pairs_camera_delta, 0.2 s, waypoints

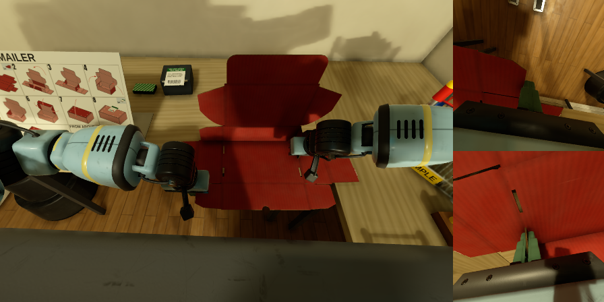R 237 2 623, 1 14 99, -100 -1 1, 2. L -100 121 562, 0 46 89, -100 -3 2, 0. Base. Head 2 56. Camera 1334, 0 -56 -83

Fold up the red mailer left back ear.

R: position x=+2 y=+4 z=+4 rotation rx=-0.5 ry=+0.5 rz=-0.1 grip=-2 | L: position x=-3 y=-13 z=-16 rotation rx=+0.0 ry=-0.3 rz=-1.3 | base forward=+0 left=+0 turn_left=+0.0
